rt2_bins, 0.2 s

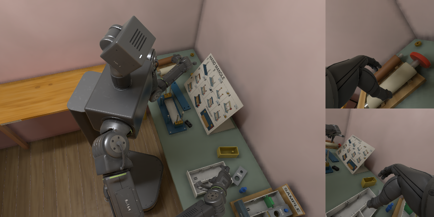R 483 -119 1093, -10 42 -90, 56 77 30, 67, tips 13 0 105, 20 79 106, 5 79 106, -8 34 55, -18 33 50. L 179 645 963, -15 25 -96, 51 -81 -29, 64, tips 13 -1 105, 20 -78 105, 5 -77 105, -8 -34 55, -18 -33 50. Base. Camera 277 -456 2050, -9 54 -83, 98 21 3

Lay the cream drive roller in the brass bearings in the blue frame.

0 128 128 128 128 128 128 43 128 128 128 128 128 128 128 128 128 128 128 128 128 128 128 124 132 119 127 127 133 52 128 128 128 128 128 128 128 128 128 128 128 128 128 128 128 128 128 128
